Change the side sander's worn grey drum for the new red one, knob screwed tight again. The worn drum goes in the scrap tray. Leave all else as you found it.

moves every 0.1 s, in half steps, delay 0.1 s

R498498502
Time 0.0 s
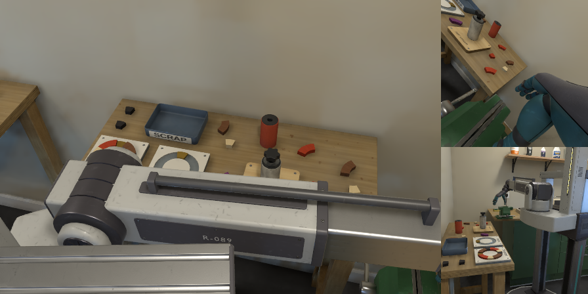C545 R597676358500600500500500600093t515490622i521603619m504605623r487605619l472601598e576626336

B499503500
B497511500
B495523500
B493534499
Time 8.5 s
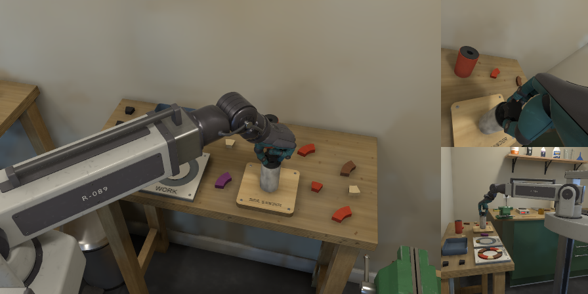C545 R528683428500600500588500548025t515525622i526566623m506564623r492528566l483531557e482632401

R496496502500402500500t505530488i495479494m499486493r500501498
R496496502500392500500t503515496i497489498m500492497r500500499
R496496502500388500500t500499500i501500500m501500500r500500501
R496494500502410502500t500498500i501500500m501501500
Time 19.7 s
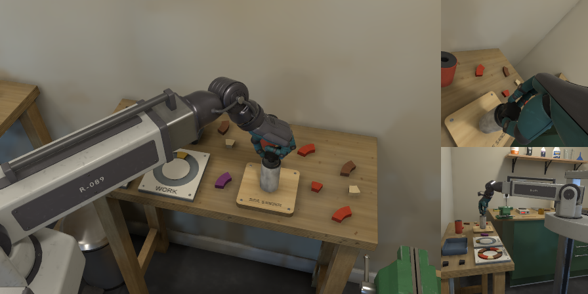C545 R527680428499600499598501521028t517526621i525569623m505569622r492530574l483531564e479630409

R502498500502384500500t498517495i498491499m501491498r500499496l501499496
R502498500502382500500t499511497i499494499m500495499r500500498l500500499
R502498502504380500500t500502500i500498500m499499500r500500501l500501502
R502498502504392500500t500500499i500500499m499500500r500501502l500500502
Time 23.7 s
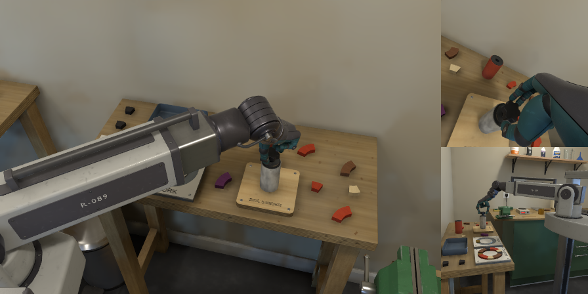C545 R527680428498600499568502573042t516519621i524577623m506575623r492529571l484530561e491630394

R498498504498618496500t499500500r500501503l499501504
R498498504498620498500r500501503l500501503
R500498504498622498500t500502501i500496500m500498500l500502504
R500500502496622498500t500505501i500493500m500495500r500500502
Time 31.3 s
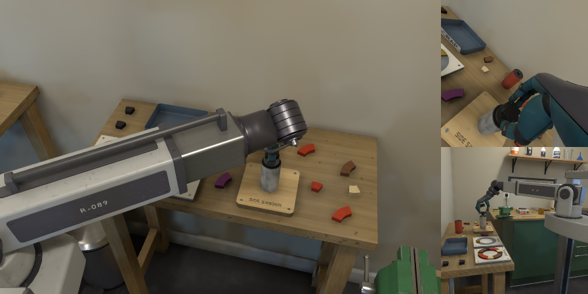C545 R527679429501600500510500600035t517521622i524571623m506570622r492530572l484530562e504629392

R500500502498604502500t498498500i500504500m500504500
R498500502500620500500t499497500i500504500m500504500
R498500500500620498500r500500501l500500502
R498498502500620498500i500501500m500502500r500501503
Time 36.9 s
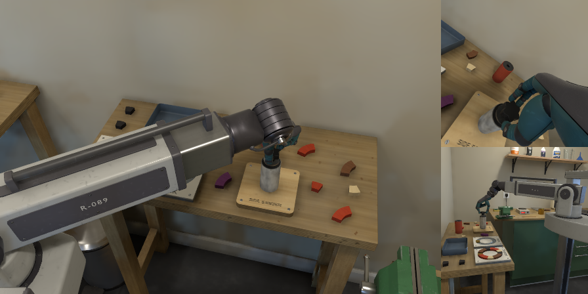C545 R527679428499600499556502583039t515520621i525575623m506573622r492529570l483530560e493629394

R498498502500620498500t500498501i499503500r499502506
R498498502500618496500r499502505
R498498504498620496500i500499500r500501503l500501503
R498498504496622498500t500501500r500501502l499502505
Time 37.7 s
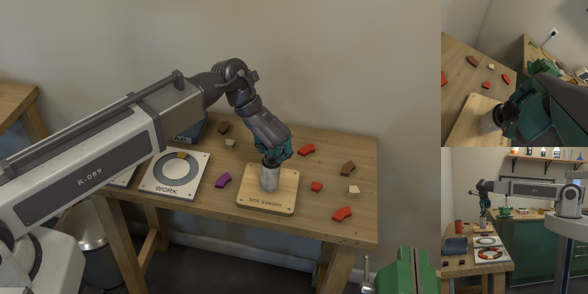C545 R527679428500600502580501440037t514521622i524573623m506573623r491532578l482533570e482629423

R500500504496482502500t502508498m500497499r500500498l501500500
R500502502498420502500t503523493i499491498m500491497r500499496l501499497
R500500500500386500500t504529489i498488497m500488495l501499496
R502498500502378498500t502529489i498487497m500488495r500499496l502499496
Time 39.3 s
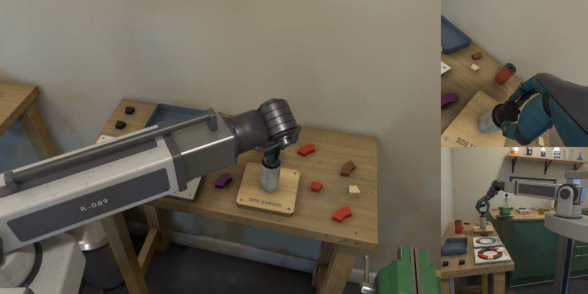C545 R528679428499600499540501592036t515521622i524573623m505572622r492530573l483531563e500629392

R496498502500618498500t500497500m501503501r500501503l499501506
R498498502498618498500t500499501r500501503l499501506
R498498502498618498500r500501502l500500503
R500498504498620498500t500501500r500500502l500501503
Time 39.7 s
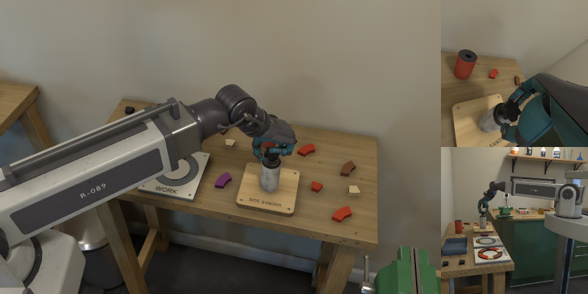C545 R527679428498600500598502520043t515518622i524576623m506576623r492531577l482532569e480629406

R500498504498620498500t500504500i500497500m500496500
R500498504496618498500t500507500i500493500m500495500
R500498504496588498500t500510500i500490500m500495500
R500498504496544498500t500504500i500495500m500495500
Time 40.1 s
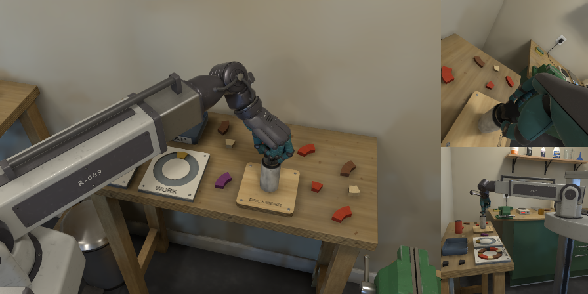C545 R527679428499600501584501445033t515523622i524570623m506572623r492531579l482532570e482629424

Rt501508497i499497499m500495498r500500499
Rt504526490i498488497m499487495r500499496l501499497
Rt507540480i497480494m499480491l501499496
R500498502500480500500t507542478i497477493m499479491r500499496
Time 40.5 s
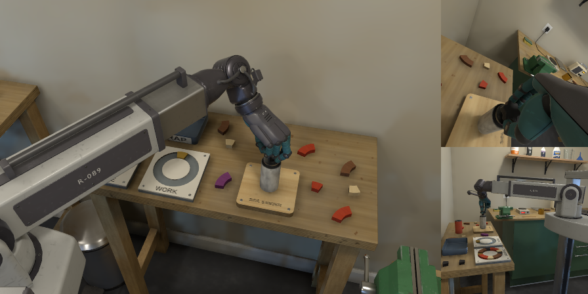C545 R527679428500600500580500441029t514525621i524569623m506569622r492531577l482532569e483629426

R500498502500452500500t508542478i497476493m499478491r500499496l501499496
R502498502500434500500r500499496l501500496
R502498502500428500500m500480491r500499496l501500496
R502498502502426500500t506539480i497477493m501483492r500499496l501500496
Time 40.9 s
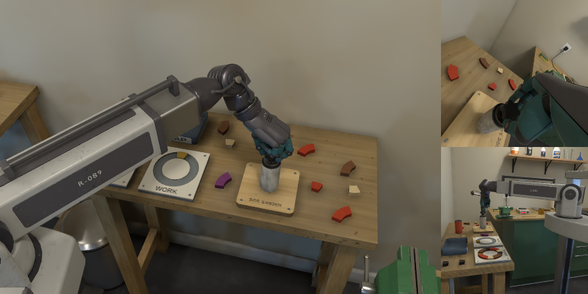C545 R527679428499600499596500472027t515526621i524569623m504567622r492530572l483531563e480629419

R502498504502426500500t505535483i497479494m501485494r500499496l501500496
R502498504502426498500t504532486i498481495m501487495r500499496l501500496
R500498504502426498500t504530488i498483496m501488496r500499496l500500497
R500498504500428500500t504528489i498484496m501489496r500500496
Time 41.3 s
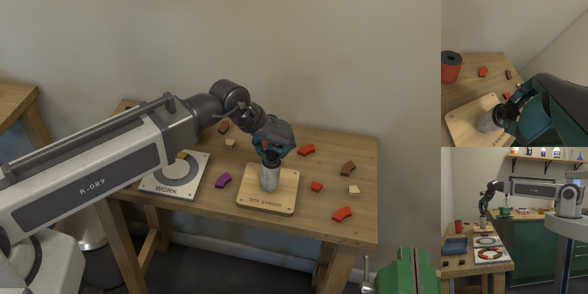C545 R527679428500600500596500526028t514526622i524569623m505567622r492528568l484531558e480629406

R500498506500428500500t504527490
R500498506500426500500t504525491i498485497m500490496r500500497
R500496504502426500500i498486497r500501497
R500496504502426500500t505527490
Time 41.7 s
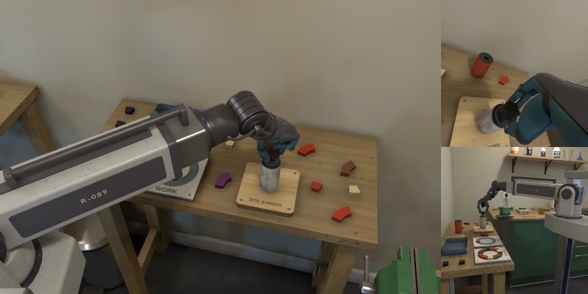C545 R527679428500600499570500572028t514525622i524568623m505567622r492528565l483531557e487629397

R498494504500426500500
R498494504500426502500
R498494504500426502500t504529489i497484496m501489496
R498496504500446502500t504530488i497483496
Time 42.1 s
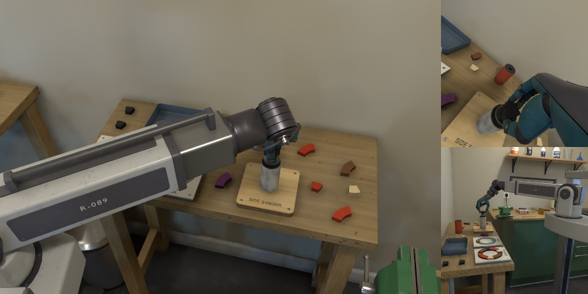C545 R527678428501600500516500599028t515525622i524569623m505567622r493529564l483531556e503628392

R498498502500474502500t505531487
Ri498483495
hold
Rt503526490i498485496m500490496
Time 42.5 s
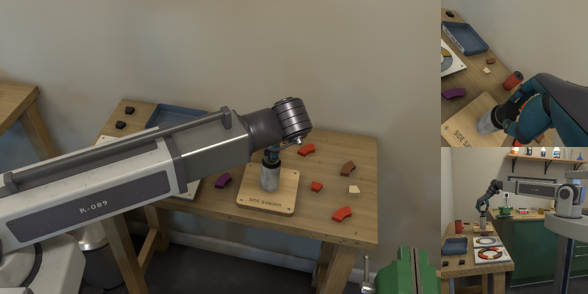C545 R528678428500600500505500600028t515525621i524569623m506567622r493529564l483531556e506628392

R498488502t503523492i497486497m500492497
R498470502t503524492m500491497
R504458506500502500500t504525491
R514458510500506500500i498485496
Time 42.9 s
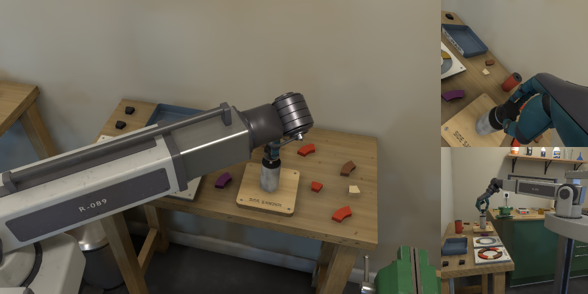C545 R528674429500600500505500600028t515526622i524570623m506568623r493529564l483531556e506626392

R534484519500514500500t503524491
R553524529500522500500
R565552536500526500500t503527490i497482496m500488496
R571560538500528500500t504533486i497479495m500485494
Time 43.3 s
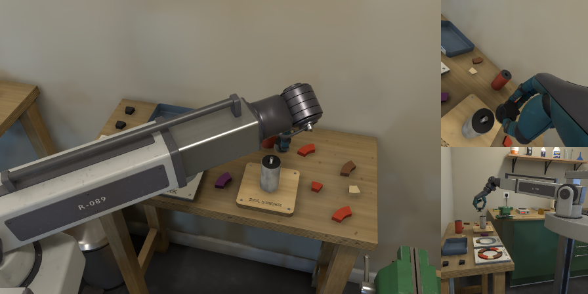C545 R536674433500600500517500599028t515526621i524570623m506568623r493529564l483531556e511623396

R573562538500528498500t505537482i497477493m500483492
R571564540500528498500t505538482i497476493m500482493
R571564540500530498500t505536483i496477493m499484493
R571564538500530498500i496478494m499485494
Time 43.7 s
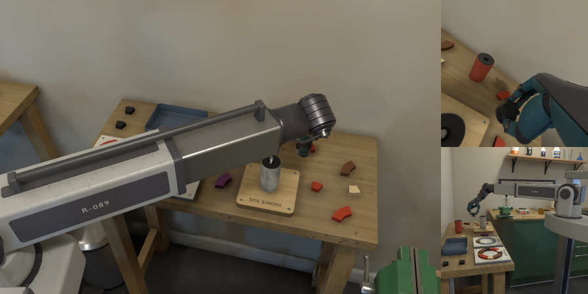C545 R552687441499600500536500593027t515526621i525569623m507567622r493529564l483531556e521634403

R563566534500526498500t505534485i496479494m499486494
R547572527500520498500t505532487i497480495m500486495
R528568517500512498500t505530487m500487495
R510550508t505529488i497481495m500488495
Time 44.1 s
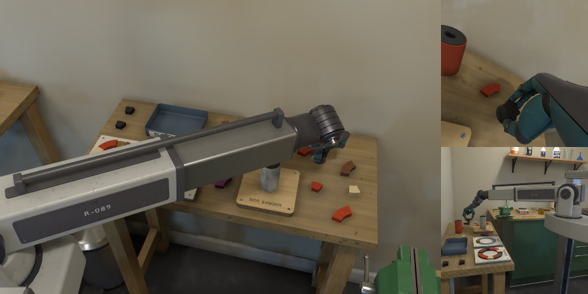C545 R564703447499600500552500585028t515526621i524570623m506568622r493529564l483531556e531649411

R500536504t504528489i497482495m500489496
R498528502t503527490
R498518502
Rt503528489
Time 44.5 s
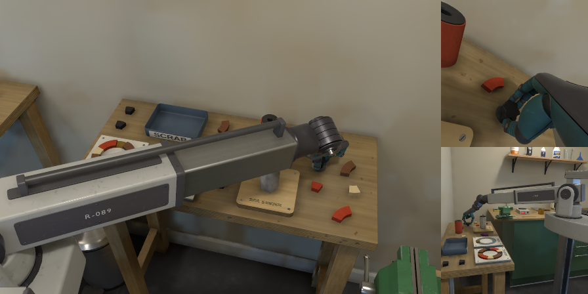C545 R565709447500600500552500585028t515526622i523570623m505568622r493529564l483531556e531654412

Rt504530488i498481495m501488496
Rt504531487m501487495
Rm500487495
Rt502515495i498491498m500494498r500500499
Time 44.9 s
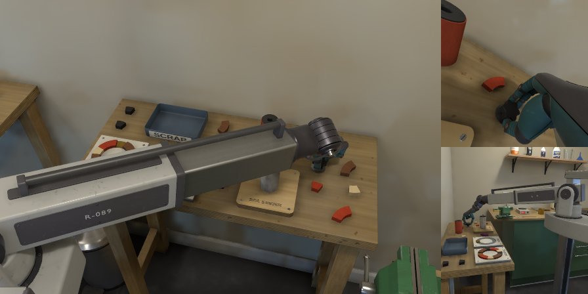C545 R565709447500600500552500585028t515526621i524569623m506568622r493529564l483531556e531655412

Rt500499500i499500500m499500500r500500499
Ri499501500m500501500r499500500
Rr499500500
R498500502t500500499i500501500m500501500r500500499
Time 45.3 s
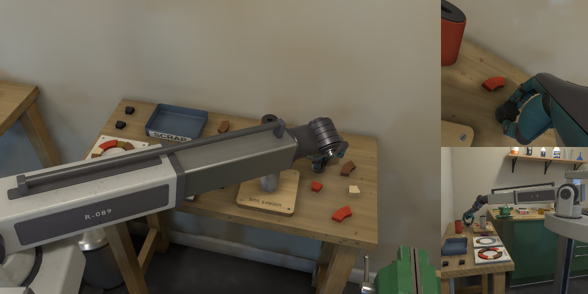C545 R565709447500600500552500585032t515523622i524571623m506569623r492529564l483531556e531655412

Rt500499500i500501500m500502500r500500499
Rt500495500i500505500m500506500r500500501l500500502
Rt500495500i500506500m500507500r500500503l500500506
Rt500497500i500504500m500504500r499501509l500501509
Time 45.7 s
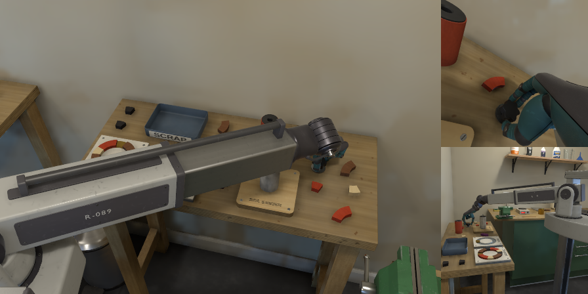C545 R564709447500600500552500585039t515521622i524575623m506573623r492529565l483531557e530655412

Ri500499500l500500506
R498486502t500497500i500502500m501503500l500500506
R498466502t500494500i500506500m501506500r500501503l500500505
R498438502t500492500i500508500m500508500r500501503
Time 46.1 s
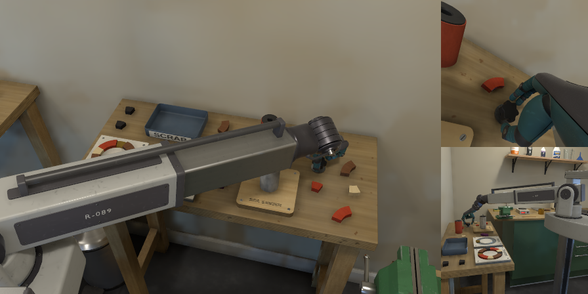C545 R564706447500600500552500585048t515516622i524579623m506579623r492530575l482531567e530652412

R496412502i500506500m500506500r500501503
R478406491498494500500l500501502
R452418479498486500500
R429438468500480500500l500501502
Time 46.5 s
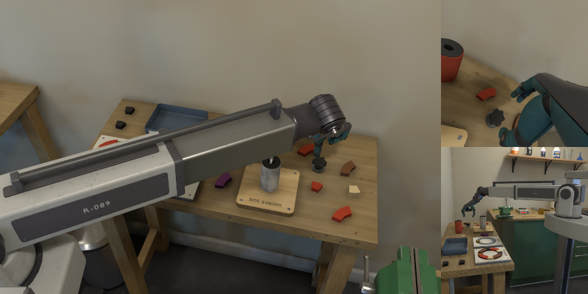C545 R561690445500600500550500587059t515511622i524585623m506585623r492531578l482531569e529640411

R413456460500478500500
R405466456500476502500
R405470456500474502500
R407480458500474502500
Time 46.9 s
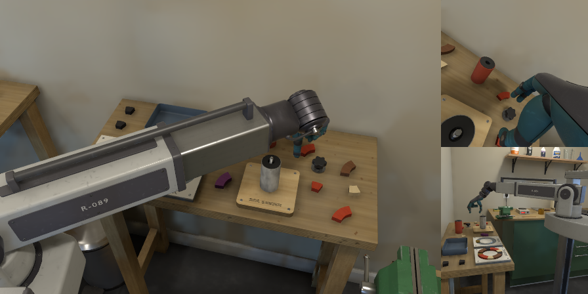C545 R541680435501600500533499594060t515510622i524585623m506585623r492531578l482532570e512630399

R409496458498474502500
R433528470498482502500
R466560487500490502500
R492570498
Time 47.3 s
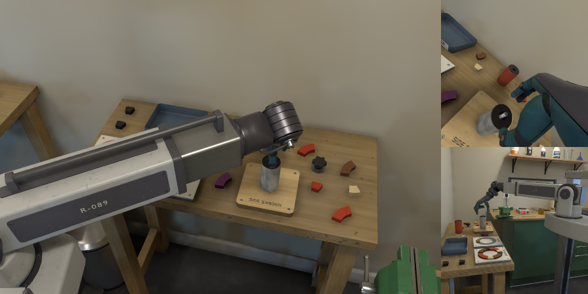C545 R528683429501600500521500598060t515510622i524585623m506585623r492531578l482532570e502631393

R500558502
R500534502
hold
R498502500
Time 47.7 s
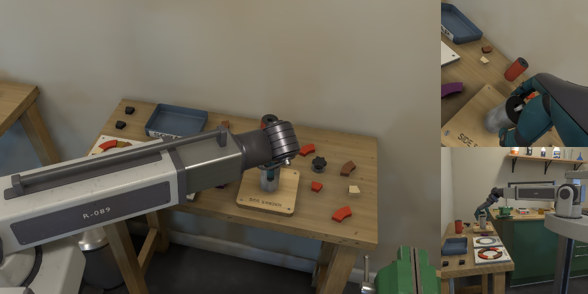C545 R528693429500600500520500598060t515510622i524585623m506585623r492531578l482532570e502640392

hold
R498500502t500498500i500501500
Rt500502500i500497500m500496500
Rt501506500i500494500m500493500
Rt501509500i500491500m500490500
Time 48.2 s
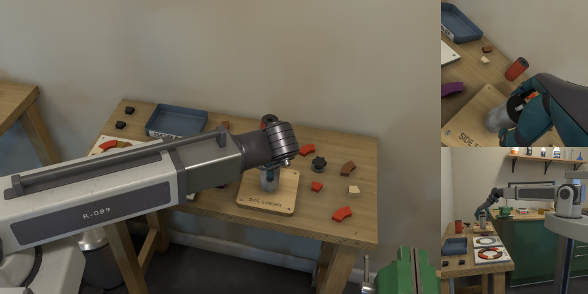C545 R527693429500600500520500598058t515511622i524584623m506583623r492531578l482532570e502641392

Rt500510500i500490500m500489500
Rt500496500i500490500m500495500
Rt500495500i500495500m500500499
Rt501509498i499495499m500495498l501500500
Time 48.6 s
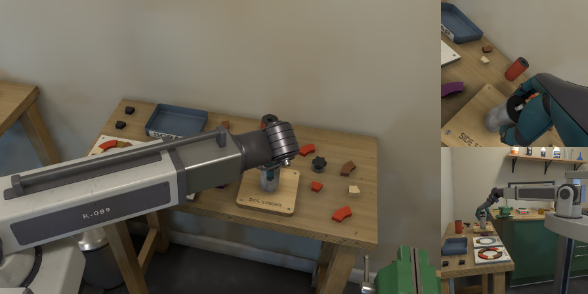C545 R527693429500600500520500598046t515513622i524573623m506574623r492531578l482532570e502641392

Rt502529494i498486497m499486496r500499496l501500497
Rt504542485i497477494m499479492l502499496
Rt505543483i497475493m499478491r500499496l502499496
R500486502t505544482i497473493m500476491r500499496l502499496
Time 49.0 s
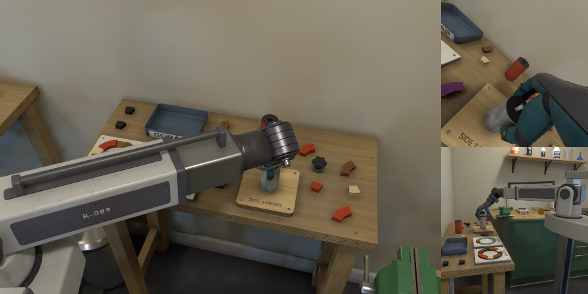C545 R527693429500600500520500598041t515516622i523573623m506572622r492530575l483531567e502641392

R500464502i498472492r500499496l501499496
R498438502r500499496l501499496
R498416502i496474492r500499496l501500497
R498408502t505542483i495476493m497478491r500499496l501500497
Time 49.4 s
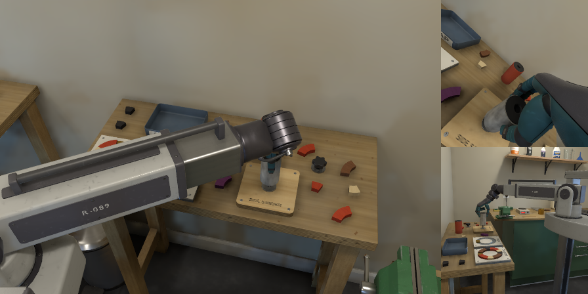C545 R528681429500600500520500598041t514516622i525571623m508571623r492529570l484530561e502631392

R498406502t505539485i496478494m497480492r500499496l500500498
R494410506t505537487i497479495m498481493r500499496l500500498
R486414514t505535488i497480495m500482493r500500496l500501499
R467442533t505534488l500501499
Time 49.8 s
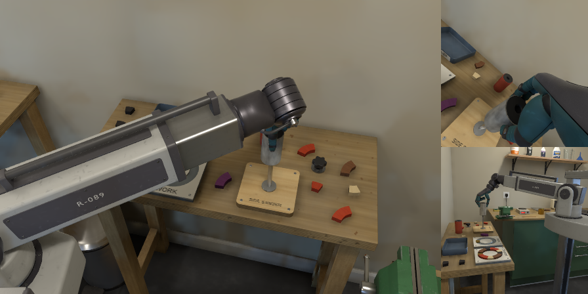C545 R527664429500600500520500598041t515516622i524572623m506571623r492528567l483530558e502619393

R441484559t504533489i498480496m500483494l500501499
R424514574t503533489r500501497
R418526576
R420530576500500500500t502533489i497481495
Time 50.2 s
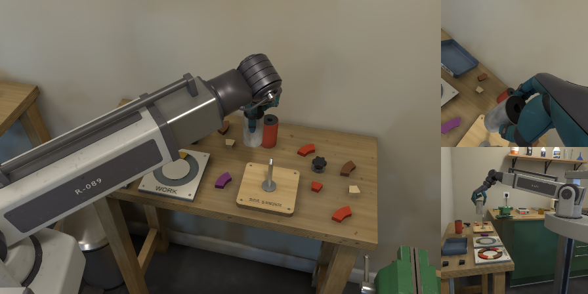C545 R514661441500600500520500598041t516515622i524572623m507571623r492529564l483531556e492614401

R420530576t502531490m499484494
R420528576t502530491i498482496m499485495r499500499
R418530576t502531490i498481496m499484494
R418530576t502535488i498479495m499482493
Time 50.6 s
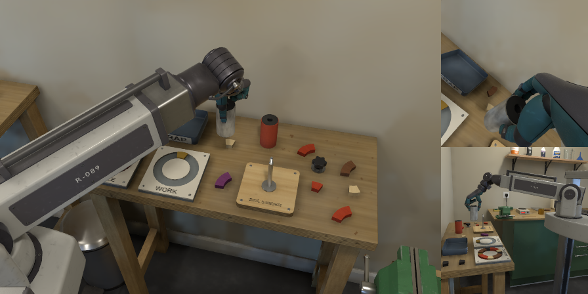C545 R497668457500600499520501598041t516516622i524572623m506571623r492529564l483531556e478620413

R420528576t502536488i497478495m500481493
R420530576t502537487
R420530578i497478494m500481492
R420530576
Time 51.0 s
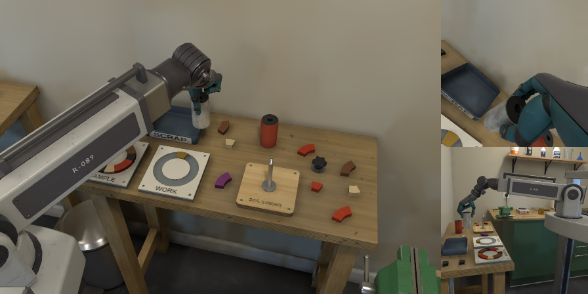C545 R481675473500600499520500598041t515516622i524572623m507571623r492529564l483531556e464625426

R422532574t503536488m499481493
R439536559
R465538533t503538486m499480492
R488530514
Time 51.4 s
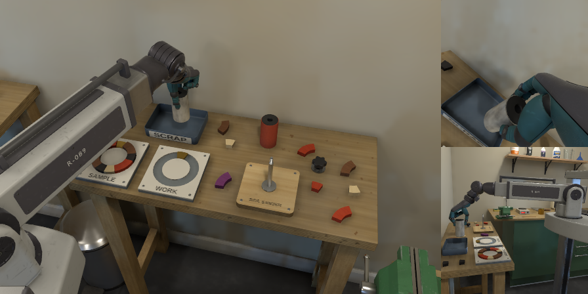C545 R466683487500600499520500598041t515516622i524572623m506571623r492529564l483531556e450632439

Rt503539485i497477494
R500502502
hold
hold
R502512502
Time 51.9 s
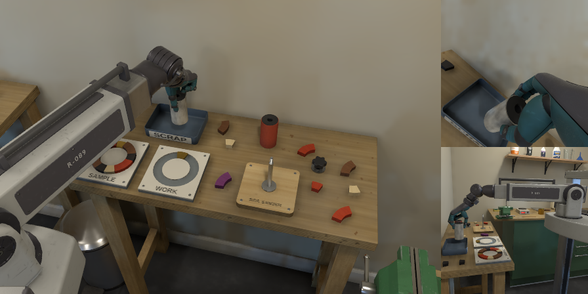C545 R465685488500600500520500598041t515516622i524572623m506571623r492529564l483531556e450634439

R502534502
R500546502
R500546500
R500538500
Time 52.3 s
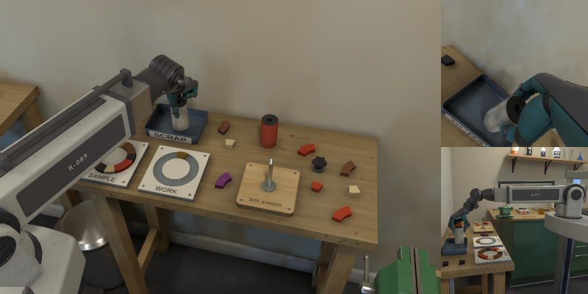C545 R465692488500600500520500598041t515516622i524572623m506571623r492529564l483531556e450639439

R500530500t503538486i498478495
R500518502
R500508502
hold
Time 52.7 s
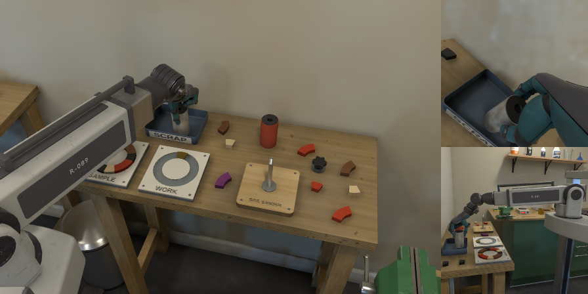C545 R465697488500600500520500598041t515516622i525572623m506571623r492529564l483531556e450644439

Rt503536488i497479495m499481493
R500500502t503534488i497480495m499482493
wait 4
R500500502
hold
hold
hold
Rt502523494i498487498m500488496
Rt500506499i499497499m500497499r500500499
Rt500499500i500501500m500501500r500500501
Rr499500500
Rt500499500r500500499
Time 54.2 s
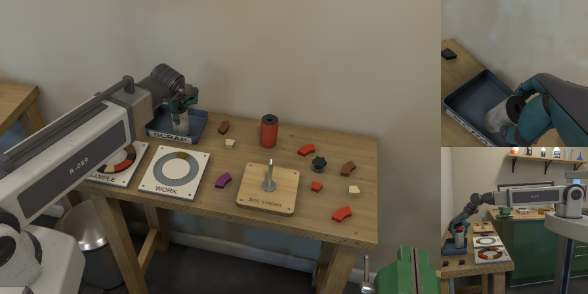C545 R465697488500600500520500598045t515513623i525574623m506573623r492529564l483531556e450644439

Ri500501500m500501500r500500499
Rt500497499i500503500m500503500
Rt500496499i500507500m500508500r500500503l500500505
Rt500499500i499505500m500506500r500499506
Rt500503500r499501509l500501509
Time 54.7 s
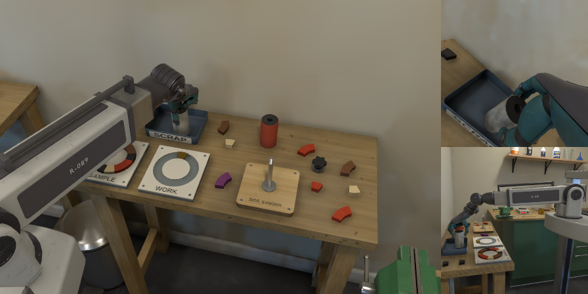C545 R465697488500600500520500598054t515510622i525579623m506579623r492529566l483531559e450644439

Rt500504500l500500504
Rt500503500l500500505
Rt500502500r500501503l500501506
Rt500502500r500501503
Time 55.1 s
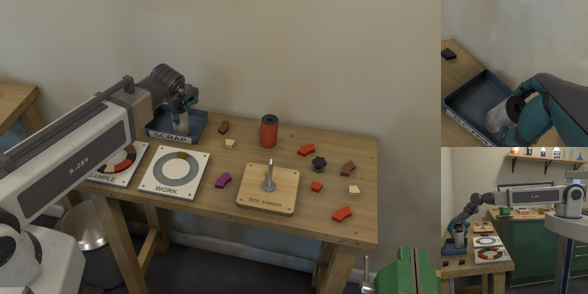C545 R465697488500600500520500598052t515513622i524580623m506580623r491530575l482531567e450644439

R500496502t500498500i500504500m500504500r500501502l500501502
R500478502t500494500i500507500m500507500r500501501l500501502
R506458500t500493500
R528444495t500497500
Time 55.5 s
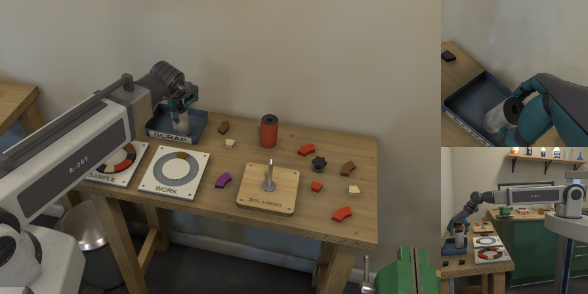C545 R465694488500600500520500598061t515510622i524586623m506585623r491531578l482532570e450642439

R554446489
R580466486
R600488482
R608498481
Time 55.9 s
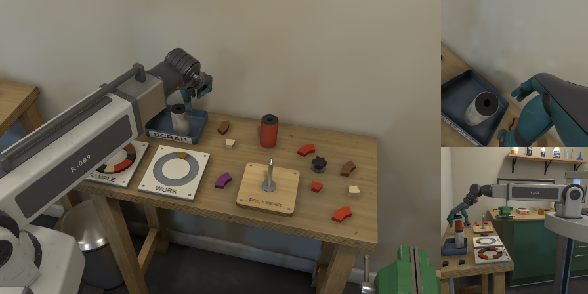C545 R479685485500600500520500598064t515508622i524587623m506587623r491531578l482532570e459634438

R608500481
R606498481
R604498481
R604498481
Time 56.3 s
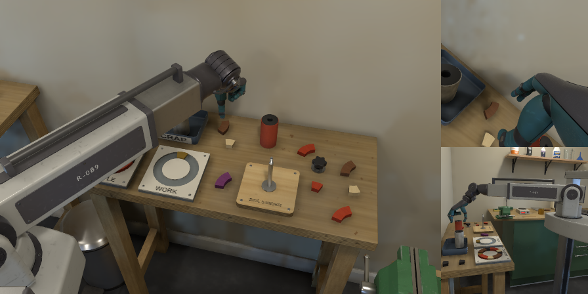C545 R501684480500600500520500598064t515508622i524587623m506587623r491531578l482532570e479634436

R606498481
R604500481
R592502482
R564514488
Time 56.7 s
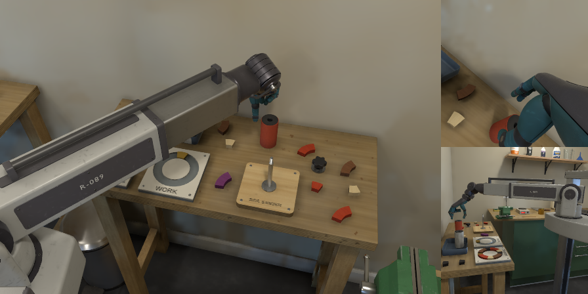C545 R524684475500600500520500598064t515508622i524587623m506587623r491531578l482532570e500633433

R534520495
R512512500
hold
R498500502
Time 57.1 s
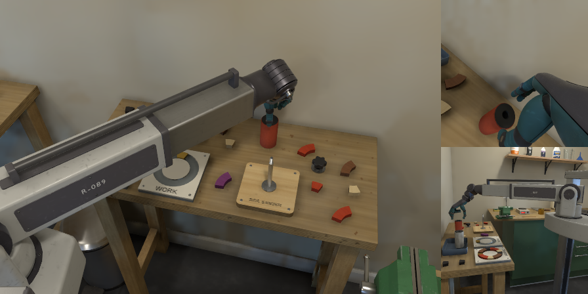C545 R531687474500600500520500598064t515508622i524587623m506587623r491532578l482532570e509636432

hold
hold
R500512502t500501500i500503500m500499500
R500526504t500503500i500499500m500497500
R498538504
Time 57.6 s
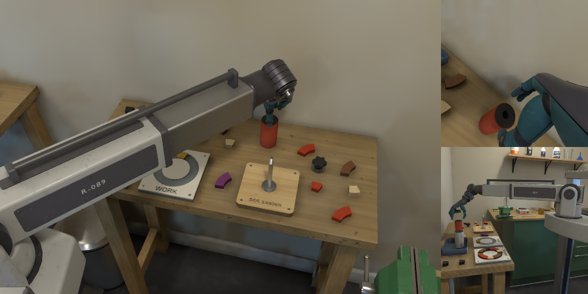C545 R531688474500600500520500598064t515508622i524588623m506587623r491531578l482532570e508637432

R498542502i500496500
R500538502t500504500i500499500m500498500
R500530502t501513498i499495500m500493499r500499496l501499498
R498516502t500499500i500499500m500501500r500500499l500500501
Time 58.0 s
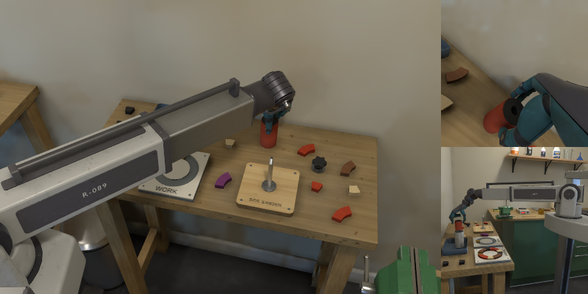C545 R531697474500600500520500598057t515513622i524585623m506583623r491531578l482532570e509645433

R498506502t500496500m500502500
Rt500493501r500500501
Rt500499500m500498500
Rt500504500i500496500m500494500
